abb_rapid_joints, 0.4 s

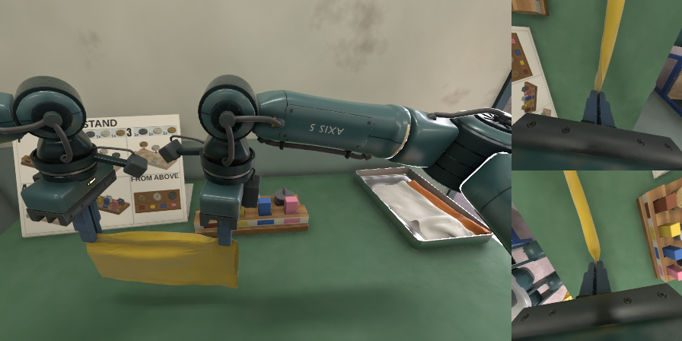R joints 98 17 -80 103 -81 95 8, 388 12 187, 2 8 -100, 98 -18 1, 2. L joints 115 50 -103 111 -78 97 -40, 420 232 184, 2 14 -99, -99 17 1, 3. Torso joints 321. Base. Head -6 31. Camera 119 -9 472, 85 -9 -52, -10 -99 0
T_ROB_R: MoveAbsJ [97.6,16.7,-80.3,102.6,-81.3,95.0,7.8], vmax, fine, tool0;
T_ROB_R: g_MoveTo 2.4;
T_ROB_L: MoveAbsJ [115.1,49.5,-103.1,111.0,-77.8,96.7,-40.3], vmax, fine, tool0;
T_ROB_L: g_MoveTo 2.5;
Set_torso [321.1];
Set_base [0.0,0.0,0.0];
Set_head [-5.8,31.5];

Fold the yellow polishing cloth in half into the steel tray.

T_ROB_R: MoveAbsJ [97.7,16.5,-80.4,102.5,-81.3,95.0,7.9], vmax, fine, tool0;
T_ROB_R: g_MoveTo 0.7;
T_ROB_L: MoveAbsJ [115.1,49.8,-103.1,111.2,-77.9,96.7,-40.4], vmax, fine, tool0;
T_ROB_L: g_MoveTo 1.4;
Set_base [9.9,-50.1,-13.8];
Set_head [-5.7,31.6];
